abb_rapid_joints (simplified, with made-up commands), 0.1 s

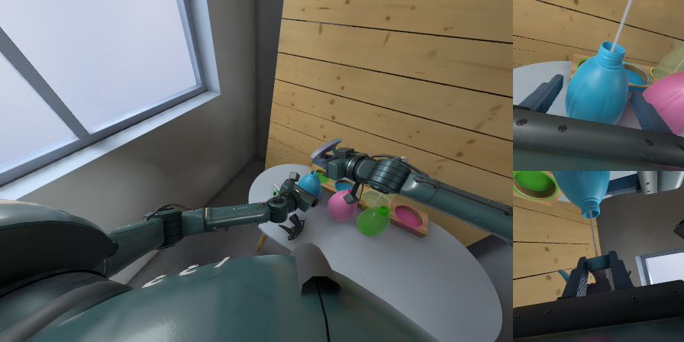R joints 67 47 -83 110 31 -35 49, 557 -74 209, 69 53 -49, -61 80 1, 31. L joints 35 15 -71 84 -29 -34 -106, 552 -67 75, 83 -47 -30, -49 -87 1, 101. Torso joints 63. Base. Camera 107 21 581, 67 18 -72, 26 -97 0
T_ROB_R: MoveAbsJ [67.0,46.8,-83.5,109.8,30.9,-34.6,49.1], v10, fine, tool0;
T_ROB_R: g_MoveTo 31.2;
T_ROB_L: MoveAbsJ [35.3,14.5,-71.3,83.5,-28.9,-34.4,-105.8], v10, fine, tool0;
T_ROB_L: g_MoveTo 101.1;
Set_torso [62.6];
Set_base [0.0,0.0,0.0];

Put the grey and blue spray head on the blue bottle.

T_ROB_R: MoveAbsJ [63.2,45.6,-84.2,107.5,24.9,-32.2,51.8], v300, fine, tool0;
T_ROB_R: g_MoveTo 0.0;
T_ROB_L: MoveAbsJ [35.7,13.6,-71.1,81.5,-29.2,-33.5,-105.4], v80, fine, tool0;
T_ROB_L: g_MoveTo 96.1;
